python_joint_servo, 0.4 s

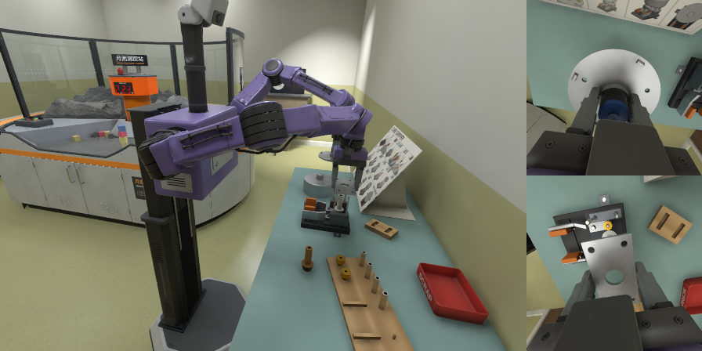R joints 113 10 71 71 -32 -102 -3, 549 -7 165, 0 -1 -100, 100 1 0, 60. L joints 149 34 24 96 -20 -82 49, 521 282 180, 0 0 -100, 0 -100 0, 43. Torso joints 724. Base. Camera 466 -782 507, -22 89 -40, 97 24 2
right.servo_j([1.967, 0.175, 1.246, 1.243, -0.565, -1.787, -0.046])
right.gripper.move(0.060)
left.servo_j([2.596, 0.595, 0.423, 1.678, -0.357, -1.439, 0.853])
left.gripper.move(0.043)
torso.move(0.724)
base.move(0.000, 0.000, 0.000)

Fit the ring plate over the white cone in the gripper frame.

right.servo_j([1.956, 0.104, 1.246, 1.195, -0.559, -1.763, -0.025])
right.gripper.move(0.049)
left.servo_j([2.599, 0.595, 0.424, 1.679, -0.355, -1.441, 0.854])
left.gripper.move(0.033)
